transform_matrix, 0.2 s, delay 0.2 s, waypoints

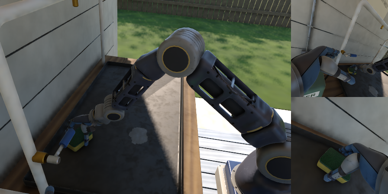R 830 -259 30, 25 24 -94, 91 -39 14, 81, tips 13 -10 103, 17 86 105, 3 90 105, -11 90 102. L 634 113 292, 4 -96 -28, -99 0 -15, 81, tips 13 10 103, 18 -89 104, 3 -89 105, -11 -90 102. Camera 522 280 635, 8 -82 -57, -99 -15 7
right matrix: 0.335 0.908 0.250 0.830 0.887 -0.394 0.240 -0.259 0.316 0.142 -0.938 0.030; gripper: 0.081; thumb: 0.013 -0.010 0.103; index: 0.017 0.086 0.105; middle: 0.003 0.090 0.105; ring: -0.011 0.090 0.102
left matrix: -0.145 -0.988 0.044 0.634 -0.284 -0.002 -0.959 0.113 0.948 -0.152 -0.280 0.292; gripper: 0.081; thumb: 0.013 0.010 0.103; index: 0.018 -0.089 0.104; middle: 0.003 -0.089 0.105; ring: -0.011 -0.090 0.102

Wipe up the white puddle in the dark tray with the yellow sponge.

right matrix: 0.335 0.908 0.251 0.807 0.887 -0.394 0.240 -0.242 0.317 0.142 -0.938 0.100; thumb: 0.013 -0.011 0.103; index: 0.017 0.089 0.104
left matrix: -0.146 -0.988 0.045 0.634 -0.284 -0.001 -0.959 0.113 0.948 -0.153 -0.280 0.292
